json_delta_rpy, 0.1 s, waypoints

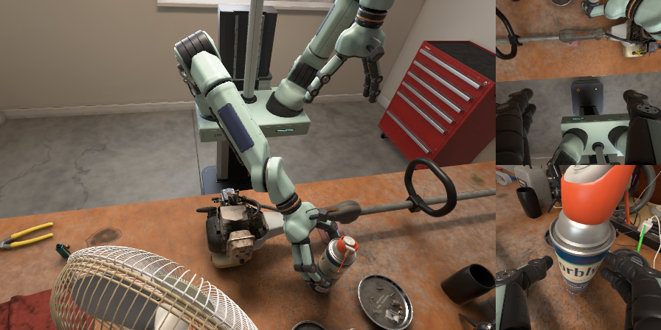R 847 20 121, 60 50 -62, 64 -77 0, 86, tips 0 -57 177, 15 51 178, -15 52 178. L 521 110 405, 0 0 -100, 0 -100 0, 152, tips 0 92 177, 15 -91 178, -15 -91 178. Camera 1077 -296 756, -67 20 -71, 21 97 8

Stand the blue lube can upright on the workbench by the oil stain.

{"right": {"position": {"x": 1.7, "y": 1.1, "z": -2.5}, "rotation": {"roll": 0.0, "pitch": -0.2, "yaw": -0.1}, "grip": 0.50, "thumb": {"thumb_x": 0.0, "thumb_y": 4.3, "thumb_z": 0.0}, "index": {"index_x": 0.0, "index_y": -6.4, "index_z": 0.0}, "middle": {"middle_x": 0.0, "middle_y": -6.3, "middle_z": 0.0}}, "left": {"position": {"x": -0.5, "y": 0.0, "z": 0.3}}}
